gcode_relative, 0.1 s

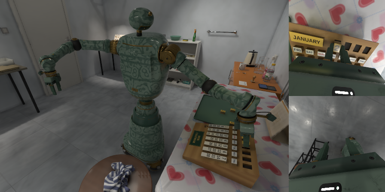R 531 -413 924, 0 0 -100, -81 -58 0, 55. L 249 737 866, -2 26 -96, 100 8 0, 21. Base. Camera 899 615 1369, -72 -50 -48, -57 82 -1

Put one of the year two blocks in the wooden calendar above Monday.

T2 G91 G1 X0.5 Y1.3 Z-2.0 A0.0 B0.0 C0.0 S11.0
